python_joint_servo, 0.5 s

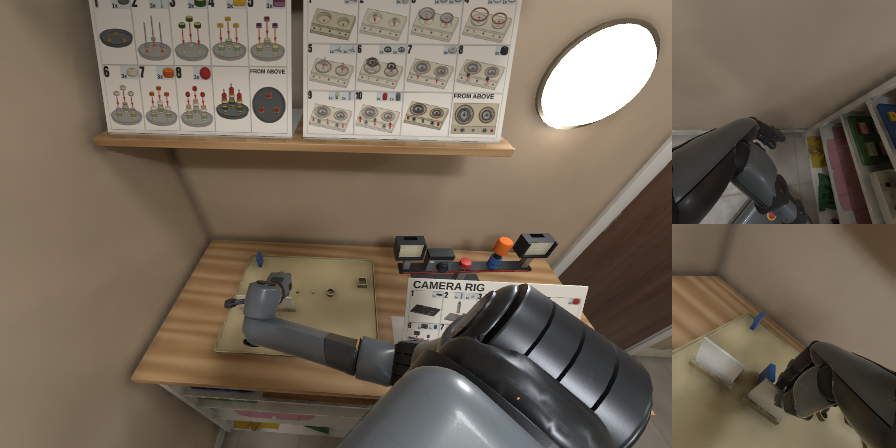R joints 9 13 -32 86 -25 -78 82, 557 -196 967, 6 -5 -100, 73 -68 7, 0, tips 17 40 123, 24 55 124, 6 54 124, -13 40 59. L joints -28 6 9 74 61 -34 19, 245 303 725, 26 -76 -60, -49 -64 59, 96, tips 17 13 122, 29 -106 123, 6 -107 125, -18 -107 121. Torso joints 894. Base. Head -40 42. Camera 114 -54 1656, 57 -48 -67, -64 -77 0
right.servo_j([0.159, 0.224, -0.566, 1.508, -0.436, -1.370, 1.425])
right.gripper.move(0.000)
right.move_thumb(0.017, 0.040, 0.123)
right.move_index(0.024, 0.055, 0.124)
right.move_middle(0.006, 0.054, 0.124)
right.move_ring(-0.013, 0.040, 0.059)
left.servo_j([-0.481, 0.113, 0.162, 1.286, 1.069, -0.600, 0.337])
left.gripper.move(0.096)
left.move_thumb(0.017, 0.013, 0.122)
left.move_index(0.029, -0.106, 0.123)
left.move_middle(0.006, -0.107, 0.125)
left.move_ring(-0.018, -0.107, 0.121)
torso.move(0.894)
base.move(0.000, 0.000, 0.000)
head.move(-0.697, 0.732)

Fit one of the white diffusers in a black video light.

right.servo_j([0.158, 0.224, -0.563, 1.525, -0.435, -1.385, 1.415])
right.move_thumb(0.020, 0.064, 0.112)
right.move_index(0.023, 0.042, 0.119)
right.move_middle(0.006, 0.043, 0.118)
right.move_ring(-0.013, 0.043, 0.056)
base.move(0.000, 0.000, -0.001)
